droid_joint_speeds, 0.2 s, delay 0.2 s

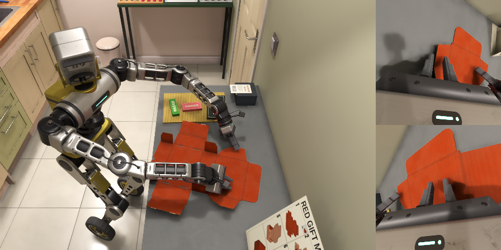R joints 75 0 -68 28 81 -46 17, 710 -2 25, 50 47 -73, 14 -87 -47, 23. L joints 74 38 -79 67 76 -43 46, 677 207 29, 61 -30 -73, 13 -87 47, 22. Torso joints 370. Base. Camera 824 -672 1053, -29 64 -71, 91 42 0

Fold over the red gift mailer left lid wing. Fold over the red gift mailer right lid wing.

[0.00, 0.00, 0.00, 0.01, 0.00, 0.00, 0.01, 0.79, 0.13, -0.18, 0.01, 0.01, -0.14, -0.16, 0.24, 0.80, -0.001, 0.000, 0.000, 0.00]
